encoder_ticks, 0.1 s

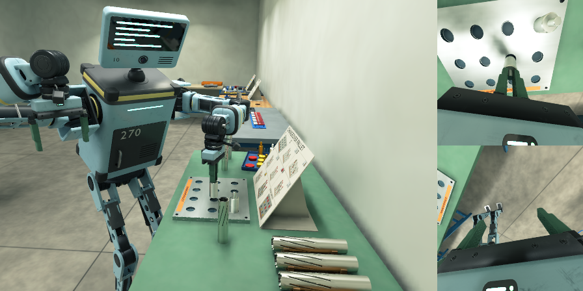R joints 143 80 -87 121 -68 114 -133, 346 -392 317, 1 1 -100, -1 -100 -1, 110. L joints 110 23 -90 97 86 -89 95, 488 67 107, 0 1 -100, 35 -94 -1, 11. Torso joints 430. Base. Camera 1167 -651 542, -64 71 -29, 73 68 2
3677,2955,1062,3424,1280,3340,534,110,3302,2306,1025,3149,3027,1030,3124,11,430,0,0,2048

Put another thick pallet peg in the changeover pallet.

3677,2955,1062,3424,1280,3340,534,110,3295,2308,1025,3142,3025,1036,3115,0,430,0,0,2048
